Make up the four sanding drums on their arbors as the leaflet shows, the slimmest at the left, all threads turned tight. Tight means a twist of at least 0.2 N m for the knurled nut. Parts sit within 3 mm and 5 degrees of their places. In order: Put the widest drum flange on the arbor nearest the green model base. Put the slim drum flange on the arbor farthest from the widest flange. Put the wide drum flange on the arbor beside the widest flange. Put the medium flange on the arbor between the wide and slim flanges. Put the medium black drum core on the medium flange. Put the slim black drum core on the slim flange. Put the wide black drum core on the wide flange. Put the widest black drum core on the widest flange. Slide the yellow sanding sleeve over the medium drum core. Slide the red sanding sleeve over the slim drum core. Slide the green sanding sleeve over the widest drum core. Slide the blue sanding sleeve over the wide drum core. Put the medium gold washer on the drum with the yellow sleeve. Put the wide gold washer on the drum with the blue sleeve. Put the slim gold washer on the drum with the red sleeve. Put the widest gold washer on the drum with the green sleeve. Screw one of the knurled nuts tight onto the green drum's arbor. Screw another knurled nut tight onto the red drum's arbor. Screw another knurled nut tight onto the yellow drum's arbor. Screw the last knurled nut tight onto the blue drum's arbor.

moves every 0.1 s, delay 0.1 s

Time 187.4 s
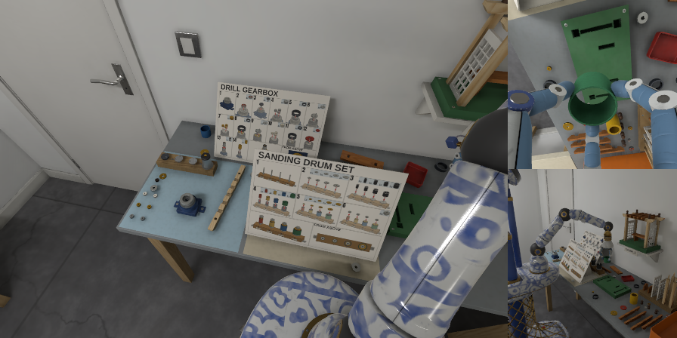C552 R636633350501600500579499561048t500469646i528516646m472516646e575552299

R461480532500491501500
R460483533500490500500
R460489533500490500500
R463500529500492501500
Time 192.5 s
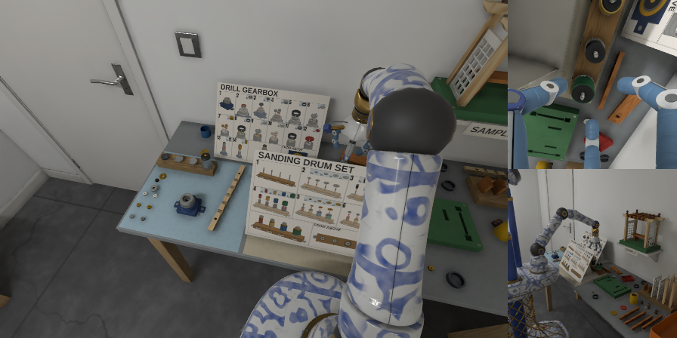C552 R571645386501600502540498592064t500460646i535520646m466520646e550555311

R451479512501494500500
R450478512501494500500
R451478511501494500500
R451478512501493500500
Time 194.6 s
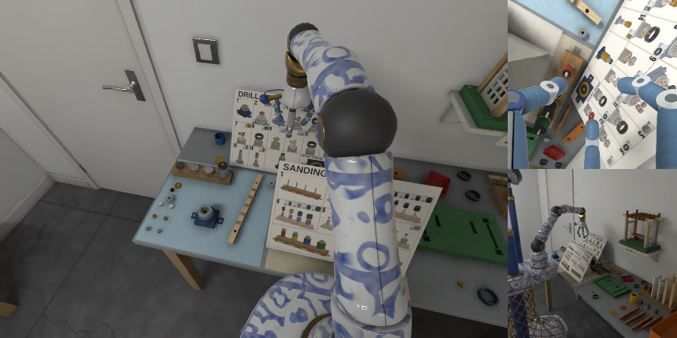C552 R530628395501600504523496597064t500460646i535520646m466520646e532556314

B525564500
B525566501
B525565501
B524561500
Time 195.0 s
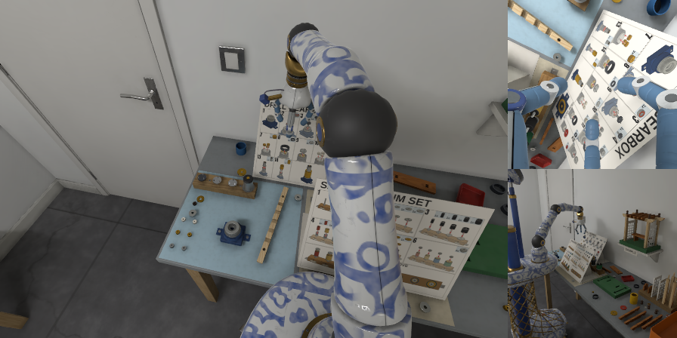C552 R530628395501600504523496597064t500460646i535520646m466520646e533556313

B523558500
B520552500
B517544501
B514535500
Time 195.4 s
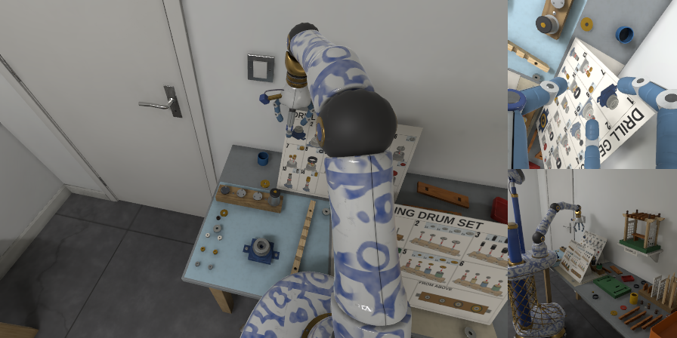C552 R530628395501600504523496597064t500460646i535520646m466520646e534556313

B510526500
B507517500
hold
hold
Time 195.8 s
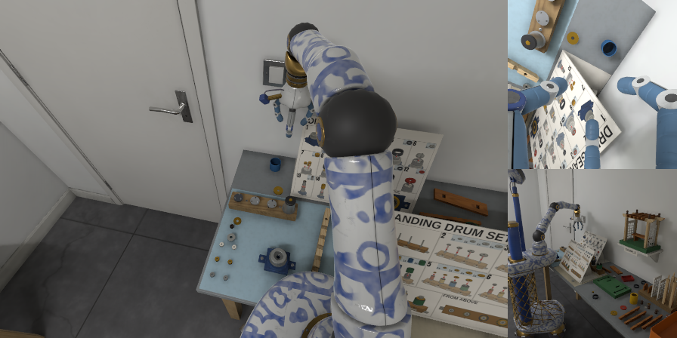C552 R530628395501600504523496597064t500460646i535520646m466520646e536556312

hold
hold
hold
hold
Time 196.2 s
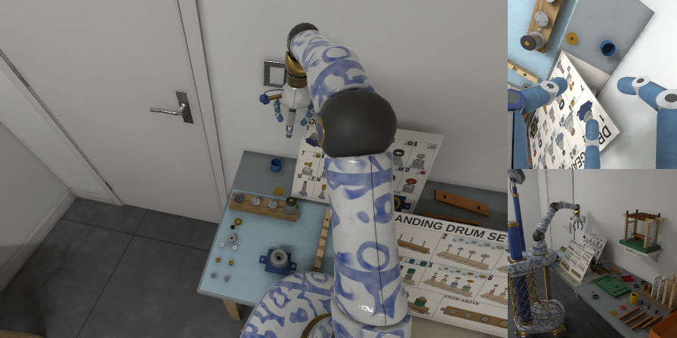C552 R530628395501600504523496597064t500460646i535520646m466520646e535556312

hold
hold
R493507499500499500500t500503500i498499500m502499500
R486516499501498500500i497498500m504498500
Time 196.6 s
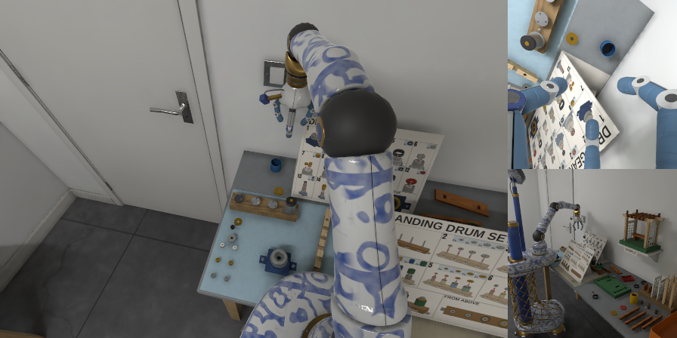C552 R530628395501600504523496597064t500460646i535520646m466520646e535556312

R478527500501496499500t500510498i487493497m513493497
R475535501501495499500t500501500i499500500m501500500
R475540505501495500500t500507498i492495498m508495498
R480541509501495500500t500497501i504502502m495503502
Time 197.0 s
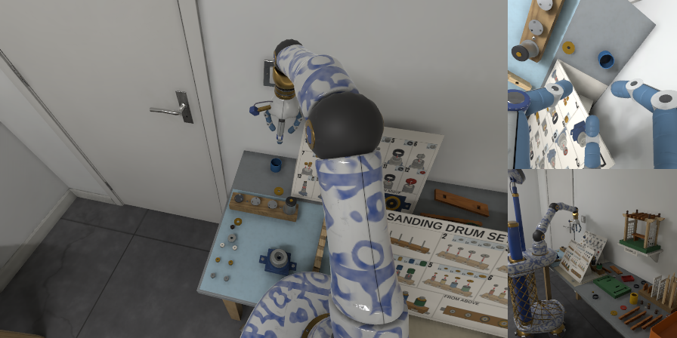C552 R521640395501600505517495598050t500466646i528517645m472516645e530560314

R491542514501495500500
R501542519501495500500
R510539522501495500500
R515536523501496500500
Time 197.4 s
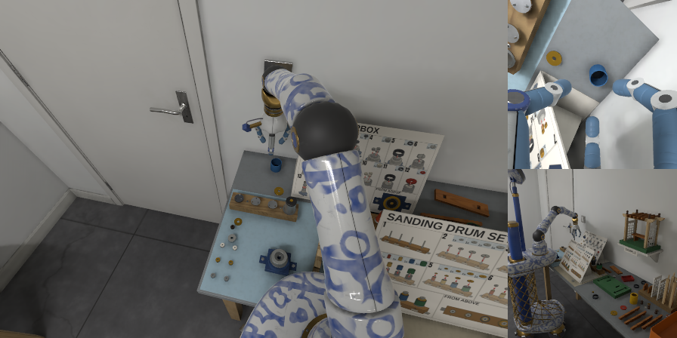C552 R517658402501600505510495599056t500464646i531518647m469518647e529571323

R515527519502497500500
R513519513502497500500
R508509507
hold
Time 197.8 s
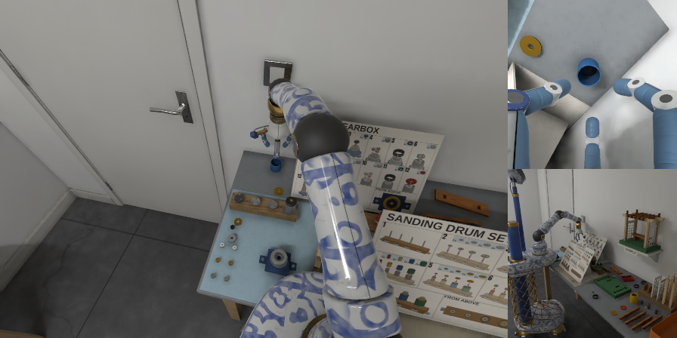C552 R523668409501600507505493600056t500464646i531518647m469518647e532579328

R500500500
hold
R500501500
R500510499
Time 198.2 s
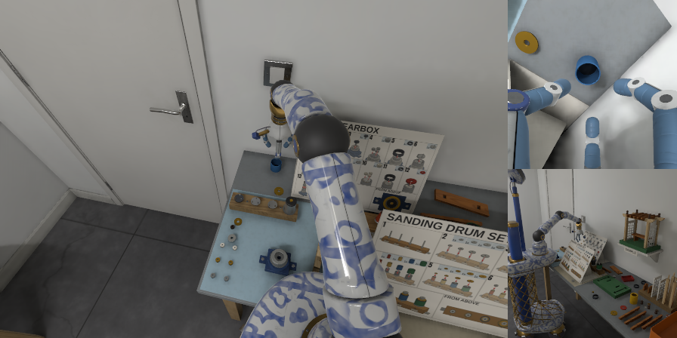C552 R523669409501600507505493600056t500464646i531518647m469518647e532579328

R501521497
R501532497
R501537498
R500535500
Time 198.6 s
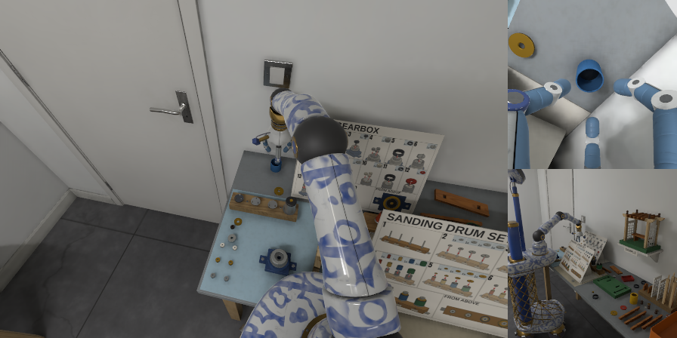C552 R523679408501600507505493600056t500464646i531518647m469518647e531584331

R500526500500500500500
R500517500
R500511500
R500506499
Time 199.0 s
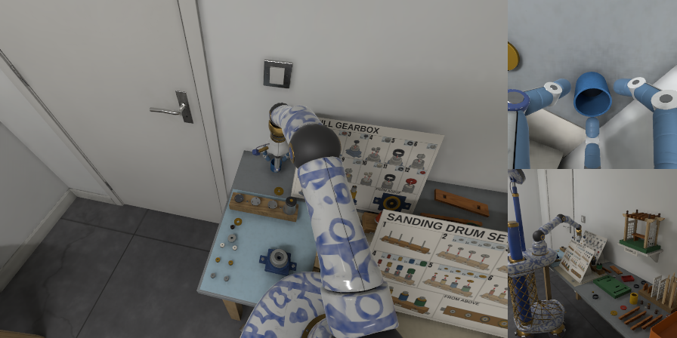C552 R523689408501600507505493600056t500464646i531518647m469518647e531589332

R500502499
hold
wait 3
R500499501
hold
